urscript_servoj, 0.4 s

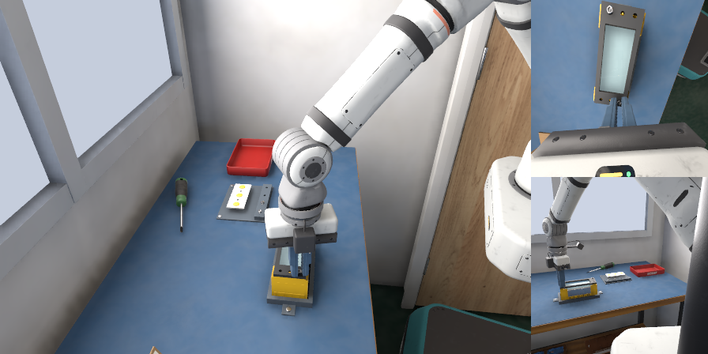R joints -44 42 93 0 46 104, 479 407 881, 0 -1 -100, -86 -51 0, 8. Torso joints 493. Camera 318 852 1371, 38 -76 -54, -90 -43 -3
servoj([-0.7732, 0.7290, 1.6200, -0.0064, 0.7959, 1.8157])
rq_move(237)
set_torso([0.493])

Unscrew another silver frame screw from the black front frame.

servoj([-0.7718, 0.7300, 1.6186, -0.0019, 0.7971, 0.8001])
rq_move(255)
